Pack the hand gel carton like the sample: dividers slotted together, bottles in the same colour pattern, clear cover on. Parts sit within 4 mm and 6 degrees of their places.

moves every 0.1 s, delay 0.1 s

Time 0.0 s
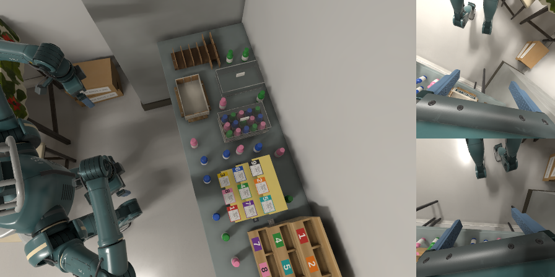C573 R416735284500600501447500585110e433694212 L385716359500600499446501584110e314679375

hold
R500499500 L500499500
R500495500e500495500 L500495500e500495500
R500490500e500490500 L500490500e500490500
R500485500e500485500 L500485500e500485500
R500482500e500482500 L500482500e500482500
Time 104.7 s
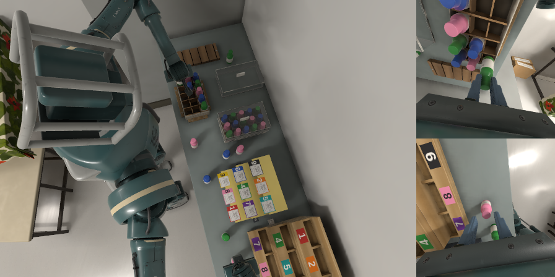C573 R521770209500600500404500474037e464672183 L461767402489590542404500474020e431682435

R500513500 L500521500
R500513500 L500521500
R500511500 L500517500
R500507500500500500463 L500511500500500500510
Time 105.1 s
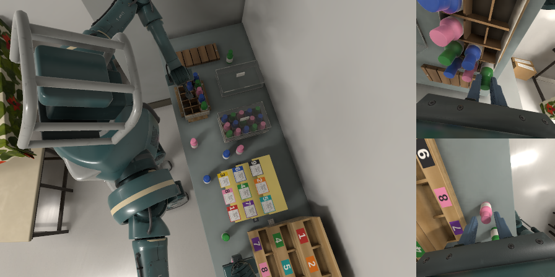C573 R521775209500600500403500474037e467672184 L461775402488590542404500474020e433687434

R500504500 L500505500500500500505
hold
hold
hold
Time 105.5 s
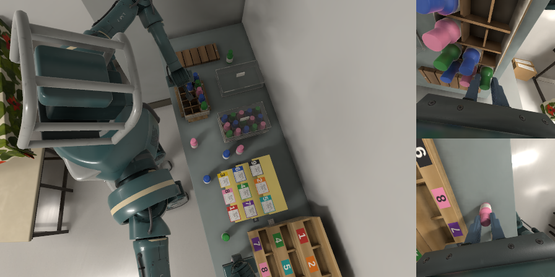C573 R521776209500600500403500474020e469673184 L461777402488590542404500474025e433689433

hold
R500499500 L500499500
R500493500 L500494500
R500485500 L500487500
R500471500e480499498 L501476500
R500458501e473498498 L503468502
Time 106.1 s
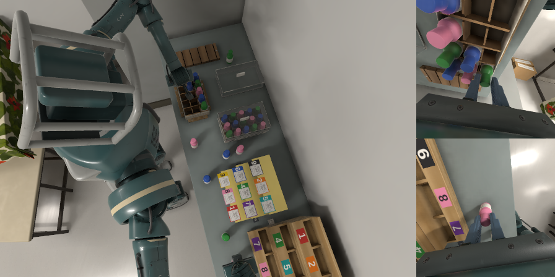C573 R521773209500600500403500474020e467672183 L461774402488590542404500474025e433687434

R500447502e472496499 L513468508497500499500
R500441506e476494500 L524474516495500499512
R499442516e485496500 L537485524492500498500e491484505
R498447528e496498500 L545493528490500497500e497489502
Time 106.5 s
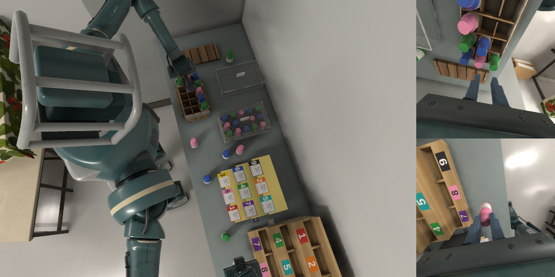C573 R521753210501600500403501474020e456670183 L466762406490592539404500474027e429680436

R498459543e511500500 L550498530489500497500e504493499
R497473554e526503501 L550501530489500497500
R497486561e537505501 L551500530489500497500
R496495563 L550500530489500497500
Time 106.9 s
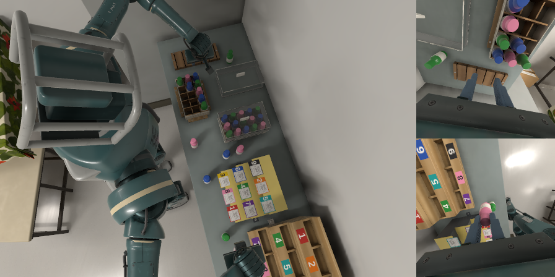C573 R520735226501600500403501474020e459670183 L486761417493597525404500473037e430677436

R496499564 L550501529489501496500
R496500563 L549504529490501496500
R495500561 L545508527491500497500
R493500561 L541512525491500498500
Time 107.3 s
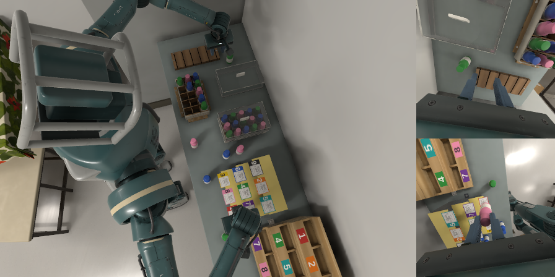C573 R518734252501600499403500474020e481672187 L506761430497600510404500474037e438680432

R490500561 L529516517494500498500
R488500562 L516518510497501499500
R485500561e559506557 L506515504499501499500
R483500561 L502509502
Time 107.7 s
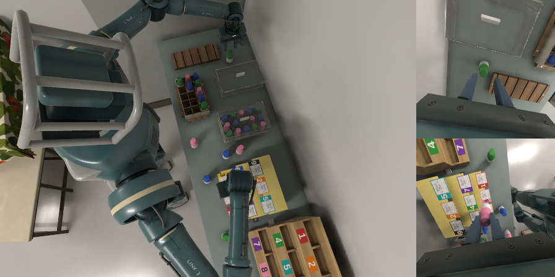C573 R515734277501600500403501474020e508676202 L519767438500600500403500474037e450687424

R481499560500500500500 L501504500
R479500560 L500502500
R478500559
R478500559e520501574
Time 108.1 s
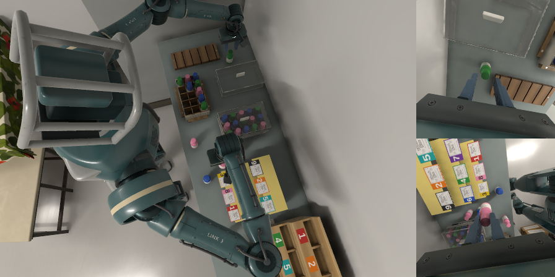C573 R506734305500600499403500474020e531680238 L520769438501600500403501474037e451689423

R477500559
R477500559
R477500560
R478500559
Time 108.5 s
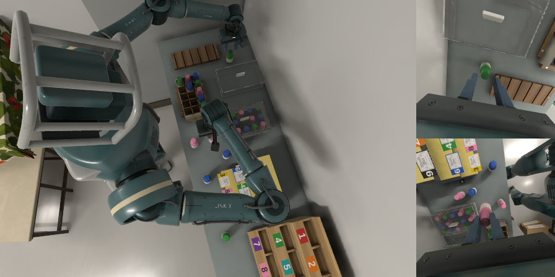C573 R498734327500600499403500474020e534680261 L520769438500600500403501474037e451689423

R478500560
R478500559
R478503559
R479509557e473503552
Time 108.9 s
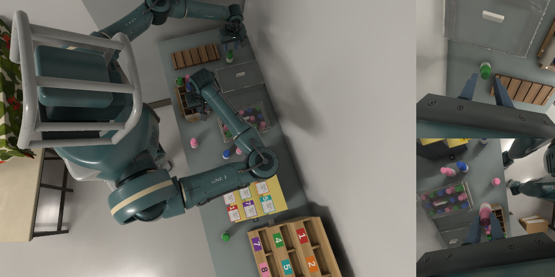C573 R488734352500600499403500474020e528681289 L520769438500600500403501474037e451689423

R481522553e471508546
R484535545501499500500e472517536
R489547532e477522524 L500500500
R494551519
